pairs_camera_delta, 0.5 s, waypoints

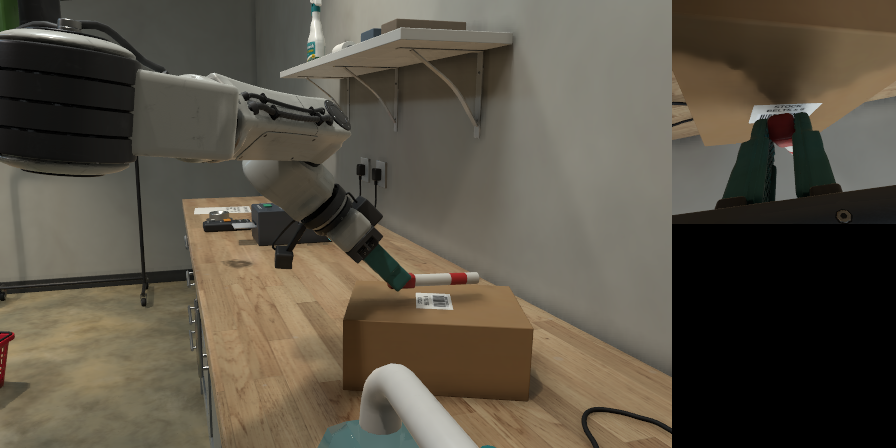R 81 71 791, 68 65 34, -27 -21 94, 19. Camera 361, 0 -98 -19

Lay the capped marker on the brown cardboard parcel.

position x=+0 y=+13 z=+1 rotation rx=-0.9 ry=-1.3 rz=-2.3 grip=-18
